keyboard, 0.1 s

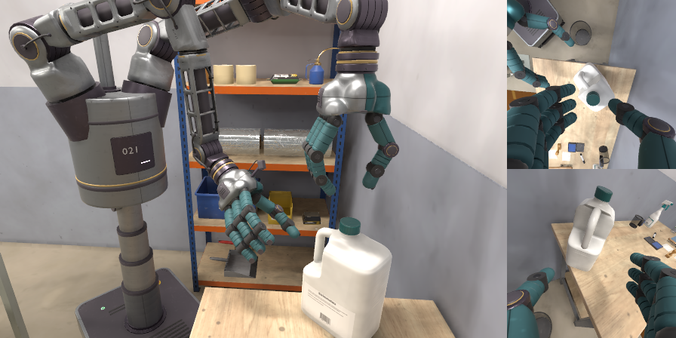R 63 491 754, 60 52 -61, -54 -29 -79, 170, tips 0 -100 232, 37 98 235, 0 98 235, -37 97 235. L 215 282 677, 1 100 -5, 100 -1 3, 73, tips 0 53 232, 37 -48 235, 0 -48 235, -37 -48 235. Camera 662, 0 36 93, 100 0 0

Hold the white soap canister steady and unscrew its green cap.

R> d10 f14 w1 i1 e3 l5 L> f4 s10 e9 x2 thumb 0 -2 0
